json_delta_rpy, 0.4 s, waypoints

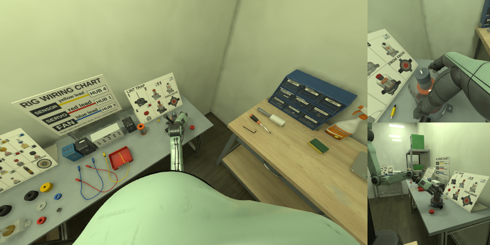R 690 -160 125, 67 26 -70, 36 -93 0, 115, tips 19 -13 148, 31 125 149, 8 126 150, -13 48 80. Camera 100 -24 867, 57 -20 -80, -33 -94 0

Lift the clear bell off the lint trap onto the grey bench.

{"arm": {"position": {"x": 0.0, "y": -0.1, "z": -0.1}, "rotation": {"roll": 0.0, "pitch": 0.0, "yaw": 0.5}, "grip": 0.80, "thumb": {"thumb_x": 0.2, "thumb_y": 16.4, "thumb_z": 1.0}, "index": {"index_x": -0.1, "index_y": -8.0, "index_z": 1.3}, "middle": {"middle_x": 0.0, "middle_y": -12.1, "middle_z": 0.0}, "ring": {"ring_x": 0.0, "ring_y": 0.3, "ring_z": -0.2}}}
